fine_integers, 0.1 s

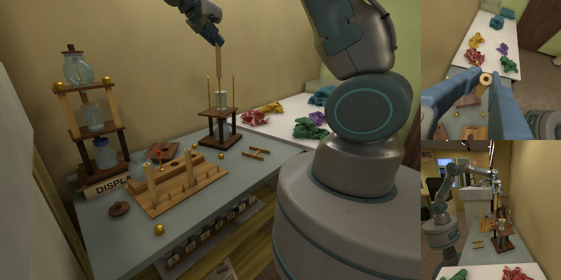R 610 83 495, 24 -72 -65, -95 -32 1, 20. Base. Camera -227 411 453, 87 -27 -41, -32 -95 -6
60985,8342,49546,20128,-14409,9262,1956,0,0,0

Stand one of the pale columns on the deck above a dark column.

60999,8363,49130,20137,-14408,9258,1002,5,3,0
